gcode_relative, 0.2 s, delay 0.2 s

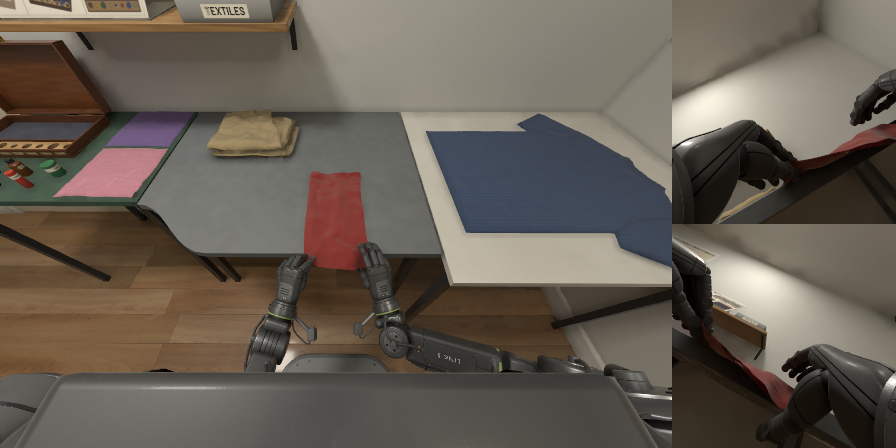R 395 -67 -9, 88 34 -34, 36 0 93, 68, tips 13 -1 105, 18 80 105, 3 80 105, -11 80 102, -23 78 90. L 380 68 11, 87 -34 -35, -37 1 -93, 0, tips 14 -33 106, 21 -43 106, 1 -41 107, -11 -39 102, -24 -40 91. Base. Head 0 54. Camera 123 -1 528, 58 0 -81, 0 -100 0

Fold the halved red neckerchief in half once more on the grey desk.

T1 G91 G1 X-0.4 Y0.6 Z0.7 A0.0 B0.0 C0.0 S64.0
T1 M100 (thumb) -0.1 2.9 0.0
T1 M100 (index) 0.1 -3.2 0.0
T1 M100 (middle) 0.0 -3.2 0.0
T1 M100 (ring) 0.0 -2.2 0.0
T1 M100 (little) 0.9 -5.8 2.3
